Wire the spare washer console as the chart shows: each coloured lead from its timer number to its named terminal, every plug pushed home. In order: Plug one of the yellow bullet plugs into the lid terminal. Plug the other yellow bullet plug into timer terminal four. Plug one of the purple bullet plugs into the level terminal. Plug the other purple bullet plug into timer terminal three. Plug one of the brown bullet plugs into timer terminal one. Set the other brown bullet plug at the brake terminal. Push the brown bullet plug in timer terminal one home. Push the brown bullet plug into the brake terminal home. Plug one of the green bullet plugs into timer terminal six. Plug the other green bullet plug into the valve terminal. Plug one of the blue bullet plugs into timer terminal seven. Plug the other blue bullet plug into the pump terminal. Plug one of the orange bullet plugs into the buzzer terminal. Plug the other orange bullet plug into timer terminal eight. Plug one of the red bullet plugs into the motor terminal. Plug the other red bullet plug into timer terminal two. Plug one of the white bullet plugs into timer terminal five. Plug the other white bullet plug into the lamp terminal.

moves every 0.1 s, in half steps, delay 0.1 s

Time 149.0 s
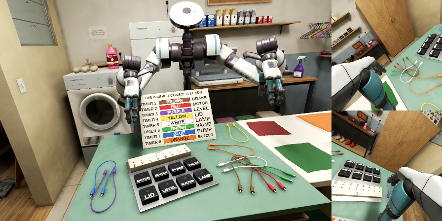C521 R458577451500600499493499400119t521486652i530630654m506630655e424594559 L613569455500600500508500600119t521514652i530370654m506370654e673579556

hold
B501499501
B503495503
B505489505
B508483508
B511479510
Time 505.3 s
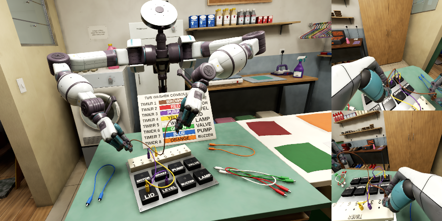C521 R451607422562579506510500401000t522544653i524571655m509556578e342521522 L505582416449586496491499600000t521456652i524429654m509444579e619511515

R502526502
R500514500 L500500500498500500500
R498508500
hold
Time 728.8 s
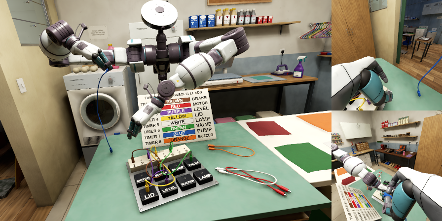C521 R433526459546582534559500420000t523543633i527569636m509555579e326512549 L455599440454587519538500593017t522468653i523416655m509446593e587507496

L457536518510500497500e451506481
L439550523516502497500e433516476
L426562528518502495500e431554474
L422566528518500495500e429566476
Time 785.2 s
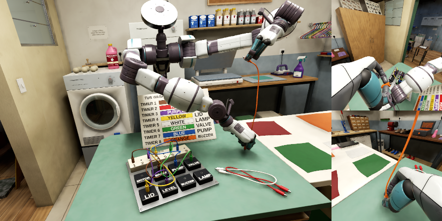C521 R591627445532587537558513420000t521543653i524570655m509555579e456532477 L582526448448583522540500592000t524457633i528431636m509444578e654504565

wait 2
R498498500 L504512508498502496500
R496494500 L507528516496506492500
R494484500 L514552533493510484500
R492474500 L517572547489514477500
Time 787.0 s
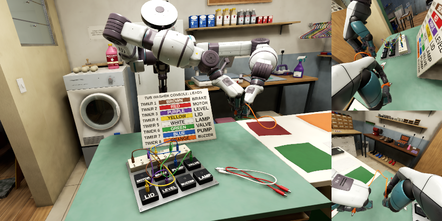C521 R574575444524595517537507407000t521544653i526570655m509556579e444484480 L591602464498600503568499573000t524457633i528431636m509444578e659520580

R502396504487522521500 L483606449e478526429
R510402505489522521500 L483596449496500498500
R518414505491520520500 L486574457
R522426505491518518500 L490548465
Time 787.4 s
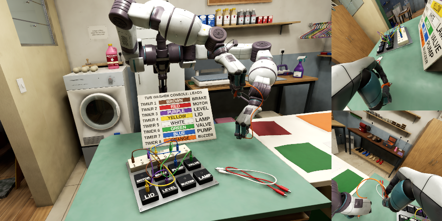C521 R574554445513599505520502402000t520544653i526570655m509556579e452465489 L588624454500600501569499572000t524457633i528431636m509444578e655526565

R520446505493514514500e547480521 L493526478
R516464505497508510500e530504504 L495514490
R508484500500504506500e514514495 L498506496
hold
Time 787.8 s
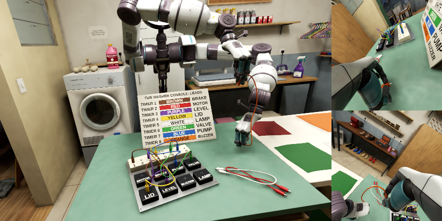C521 R578543445504600501511500401000t520544653i526570655m509556579e461460493 L587630450500600500569500573000t524457633i528431636m509444578e652529559

hold
hold
hold
hold
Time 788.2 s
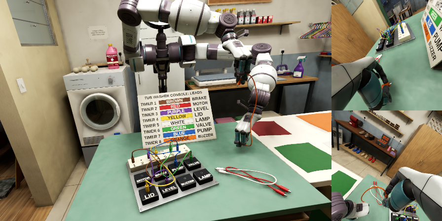C521 R578543445504600501511500401000t520544653i526570655m509556579e461461493 L586630450500600500569500573000t524457633i528431636m509444578e652529559

L502500500
R500500500
hold
hold
Lt502494497i501507496
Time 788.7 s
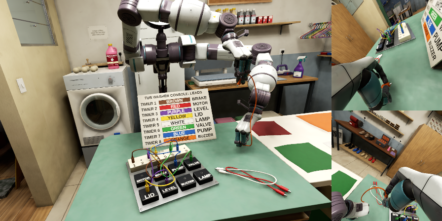C521 R578543445504600501511500401000t520544653i526570655m509556579e461461493 L587630450500600500569500573000t524457633i528431636m509444578e652529559

L498502500t501497499i500503498
Lt499500500i500499500
R500498500 L498500500t500501500
R502494500e498504498 L496498502t500501500i500499500
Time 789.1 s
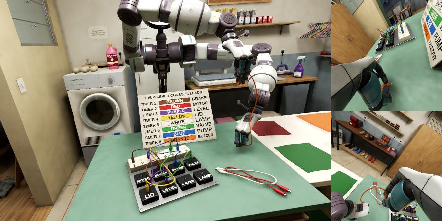C521 R578543445504600501511500401000t520544653i526570655m509556579e461461493 L586630450500600500569500573000t524457633i528430636m509444578e652529559

R500490500e496512492 L494498508t500502500i500498500m500500501
R500490500e493516490 L485496515t500505500i499493500m500501507
R500486500e494512492 L475490523t500508500i498491499m500502509
R498492502e494510494 L456492544t500510501i498489499m500502509
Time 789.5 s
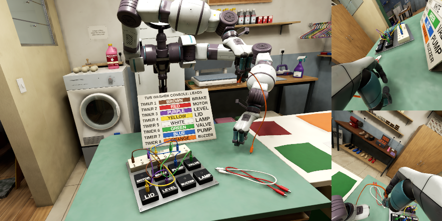C521 R578541445504600500511500401000t520544653i526570655m509556579e460463491 L584629452500600500569500573005t524461633i528425636m509445582e652529560

R498488500 L443484559500498500500t500508500i498491499m500500507
R500486500 L440478579502492502500t500504500i499495500m500499505
R500486502 L449472595506480506500t500500499e521488557
L482468603507464512500t500499500m500500502e527490590
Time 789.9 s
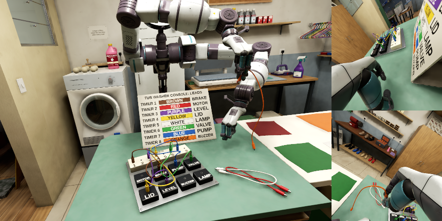C521 R578539445504600501511500401000t520544653i526570655m509556579e459464491 L572625467499600501565500576018t524469633i525415635m509446591e655527565

R502498502 L519466601511450519500m500500501
L553470589511442523500
L576474574509438525500
L587476553507438524500
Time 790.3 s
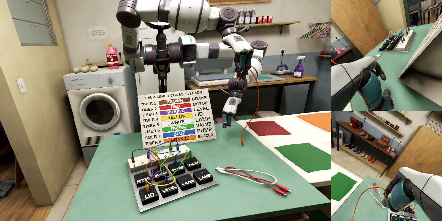C521 R578538445504600501511500401000t520544653i526570655m509556579e460464491 L578618487485599504532501595018t524469633i525415635m509446593e661526590

L588480531505440524500
L588486499501440524500
L590492471497440524500
L589498441495442522500
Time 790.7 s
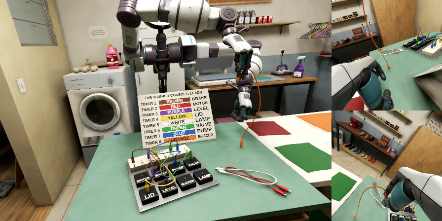C521 R578538445504600500511500401000t520544653i526570655m509556579e460464491 L596614491467594495486501599018t524469633i525415635m509446593e662524613

L585504418495448518500
R500500498 L571506410493456514500
L557506415491464512500
L539504436494474508500
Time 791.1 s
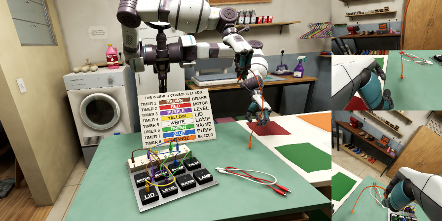C521 R578538445504600500511500401000t520544653i526570655m509556579e460463491 L613614473459588478451499587018t524469633i525415635m509446593e662524609

L522502461496484502500
L509500482
L502500494
hold
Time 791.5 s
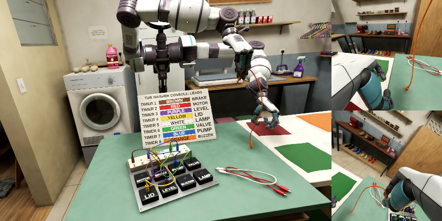C521 R578538445504600500511500401000t520544653i526570655m509556579e459463491 L617615466459587472443500582018t524469633i525415635m509446593e662526603

hold
hold
hold
hold
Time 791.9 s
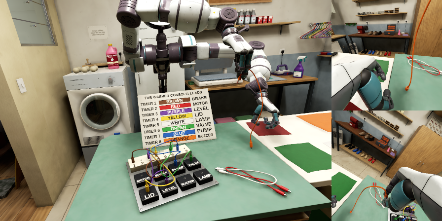C521 R578538445504600501511500401000t520544653i526570655m509556579e459463491 L617615465460587471443500582018t524469633i525415635m509446593e662526603

R498500500 L498502500
hold
L500500498
hold
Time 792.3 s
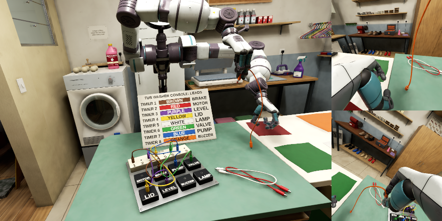C521 R577538445504600501511500401000t520544653i526570655m509556579e459464491 L617615465460587471443500582018t524469633i525415635m509446593e662526603

hold
hold
R500500500 Lt500501502i499497504
Lt501510512i498486514
Lt501526519i496470518
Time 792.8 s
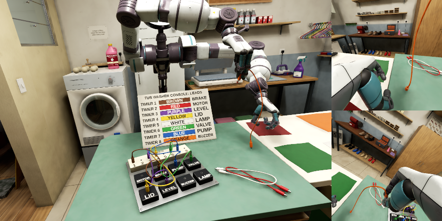C521 R578538445504600501511500401000t520544653i526570655m509556579e459464491 L617615465460587471443501582020t524469635i525413638m509446593e662526603

Lt501537516i497467513
Lt500531507i499475504
Lt497518500
Lt497508498i501494498
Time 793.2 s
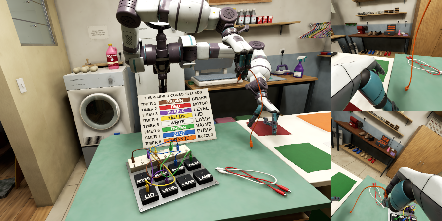C521 R578538445504600501511500401000t520544653i526570655m509556579e459464491 L617615465460587471443501582079t524510653i521375654m509446593e662526602

Lt497504499
hold
hold
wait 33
L498502500498498502500t500492501i499504500
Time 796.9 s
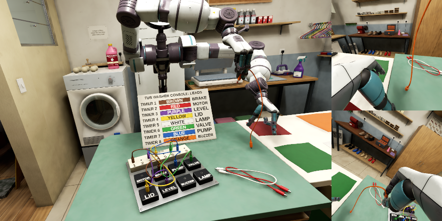C521 R578538445504600501511500401000t520544653i526570655m509556579e459464491 L617615465460587471443501582083t521514652i522376654m509446593e662526603

L494504500496496502500t500488501i499507500
L494504498496494502500t500487501i499509500e500496494
L494502496496494500500t500489500i500507499
L494502496496496500500t500489500i500507499
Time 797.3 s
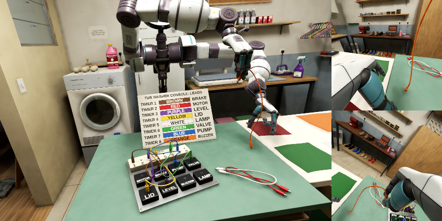C521 R578538445504600500511500401000t520544653i526570655m509556579e459463491 L616615464460585467440502580063t521499653i521387655m509446593e662525602

L492508500496496502500t500489500i500508499
L490510495494492502500t500489500i500509500
L484512493490488501500t500489500i500510500
L480514491488486501500t500489500i500511500
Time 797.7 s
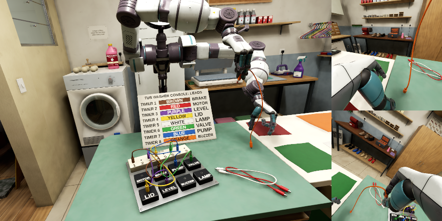C521 R578538445504600501511500401000t520544653i526570655m509556579e459463491 L614617464461584462436505577046t521487653i521396655m509446593e662526601

L478514491488486501500t500490500i501511500
Rt505521493 L479514489488488501500t500491500i501511500
L479514489488488501500t500491500i501511500
L481512489490490499500t500492500i500505500
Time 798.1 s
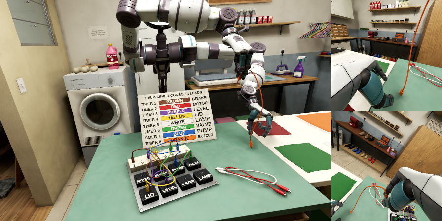C521 R577538445504600501511500401000t521544653i526570655m509556579e459463491 L609620461465579450428511569025t521474653i522412655m509446593e661530595

L481512487494494500500t500498500i500504500
L483512485496494500500t500497500
L483514485496494500500t500499500i500503500e496508468
L483514487494496500500t500499500i500501500
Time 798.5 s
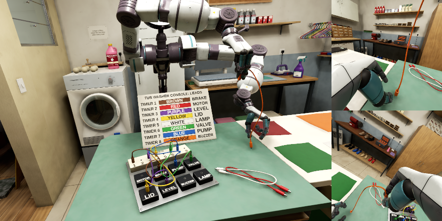C521 R578538445504600500511500401000t521544653i526570655m509556579e459463491 L606622458467577446425514565019t521470653i523415655m509446593e661533590

L483512487494496500500t500499500i500501500
L487508489i500499500
L490506491
L494506494
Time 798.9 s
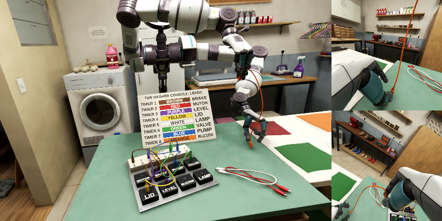C521 R578538445504600501511500401000t521544653i526570655m509556579e459464491 L603624455468576443424516563018t521469653i523415655m509446593e659535584

L494506494
L494504494
L494504494
L496504496
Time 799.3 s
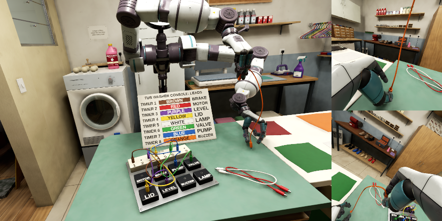C521 R578538445504600501511500401000t521544653i526570655m509556579e459464491 L602625454468576443424516563018t521469653i523415655m509446593e659536582

L498502498
L498502498
L498502498
L498502498
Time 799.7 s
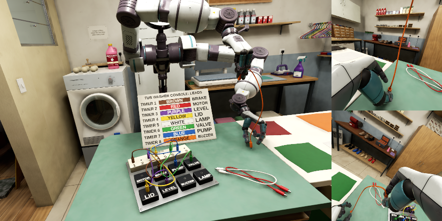C521 R578538445504600501511500401000t521544653i526570655m509556579e459464491 L601626453468576443424516563018t521469653i523415655m509446593e659536581

L498502498
hold
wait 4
L500500502
hold
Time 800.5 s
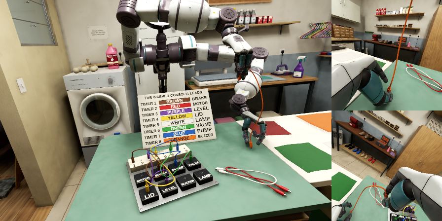C521 R578538445504600501511500401000t521544653i526570655m509556579e459464491 L601626453468576443424516563018t521469653i523415655m509446593e658537581

hold
hold
L492502502502500498500t500496500i500503500
L486506501t500495500i500505500
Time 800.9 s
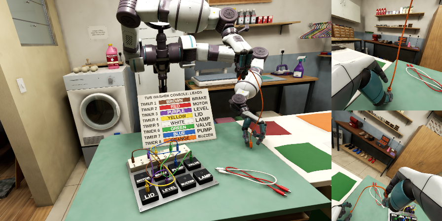C521 R578538445504600501511500401000t521544653i526570655m509556579e459464491 L601626453469576443424516563018t521469653i523415655m509446593e658537581

L490504501502498498500t500495500
Lt500496500i501505500
L500500500t500496500i501505500
Lt500496500i501505500
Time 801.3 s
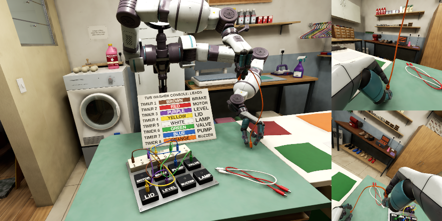C521 R577538445504600501511500401000t521544653i526570655m509556579e459464491 L599627453470577444424516562009t522463653i523421655m509446593e658537579

Lt499496500i500505500
Lt499496500i500505500
Lt500496500i501505500
Lt500495500i500505500
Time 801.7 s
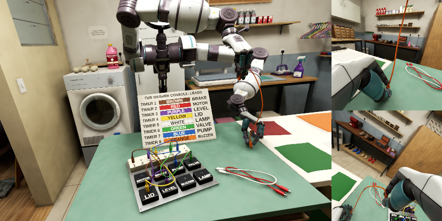C521 R578538445504600501511500401000t521544653i526570655m509556579e459464491 L599627454470577444424516563001t521458653i524427655m509446593e658537579

Lt501496499i501504499
Lt501489496i502511496m500500497
Lt502481493i503518492m500501496
Lt502480493i503519492m500500496
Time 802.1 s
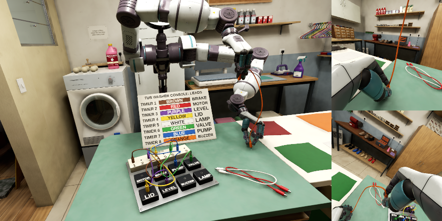C521 R578538445504600501511500401000t521544653i526570655m509556579e459464491 L599627454470577444424516563000t521456653i525429655m509446591e658537579

Lt502480493i503520492m500500496
Lm500500496
Lt503480493m500500496
Lm500500496
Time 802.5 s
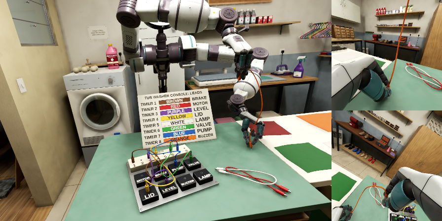C521 R577538445504600501511500401000t521544653i526570655m509556579e459464491 L599627453470577444424516563000t521456653i524429654m509446586e658537579

hold
Lm500500496
hold
hold
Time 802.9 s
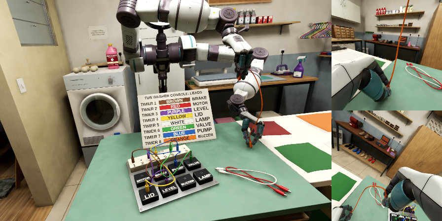C521 R578538445504600501511500401000t521544653i526570655m509556579e459464491 L599627453470577444424516563000t521456653i524429654m509446581e658537579

R500504500 Lt502490497i502510497
R500506500 Lt500501500i500501500m500500502
R500506500 Li500499500
R500504500
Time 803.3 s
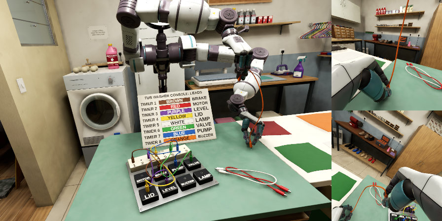C521 R577539445504600501511500401000t521544653i526570655m509556579e459464491 L599627454470577444424516563000t521457653i524428655m509446581e658537579

Lt500500499i500499500
L498500498t500501500
Lt500505500i499495499
L498500498t501506500i499494499m500500503
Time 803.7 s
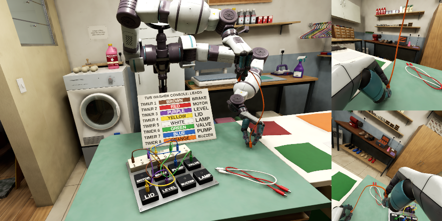C521 R577539445504600501511500401000t521544653i526570655m509556579e459464491 L599627453470577444424516563003t521459653i524426655m509446582e658537579

Lt501504500i499495500
Lm500503505
Lm500502505
Lm500501504
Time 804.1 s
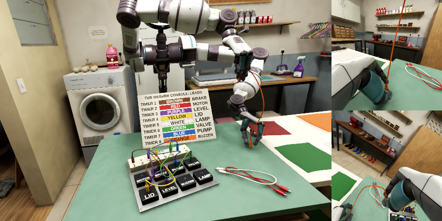C521 R577539445504600501511500401000t521544653i526570655m509556579e459464491 L599627453470577444424516563009t521463653i523421655m509448587e658537579

Lm500500503
Lm500499502
Rt503521492 Lm500499502
hold
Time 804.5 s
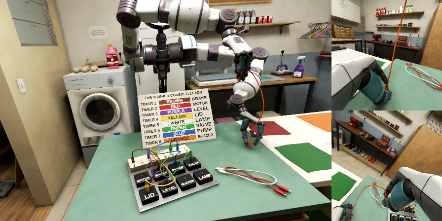C521 R577539445504600501511500401000t521544653i526570655m509556579e459464491 L599627453470577444424516563009t521463653i523421655m509448590e658537579

Lm500499502
Lm500499502
hold
hold
L500500502498502504500t500497500i500504500
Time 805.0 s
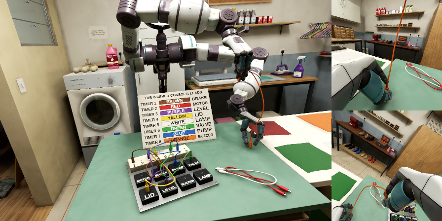C521 R577539445504600501511500401000t520544653i526570655m509556579e459464491 L599627453470577444424516563010t521463653i523421655m509446593e658537579

L500502504493502510500t500496500
L500502504i501505500
L500500502498500504500t500497500i501505500
L500498500t500497500i501505500
